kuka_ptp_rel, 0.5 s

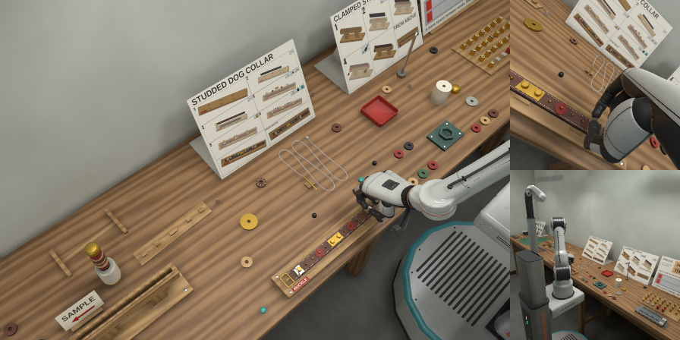R joints -62 18 120 -76 47 102, 421 414 55, 7 0 -100, 100 -3 7, 0, tips 25 51 155, 26 78 157, 10 64 89, -15 60 80, -31 60 72. Torso joints 513. Base. Camera 147 1127 1361, 40 -36 -85, -67 -74 0

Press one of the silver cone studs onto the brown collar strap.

PTP_REL {A1 -0.19, A2 0.84, A3 -0.24, A4 -0.54, A5 -0.17, A6 0.99}
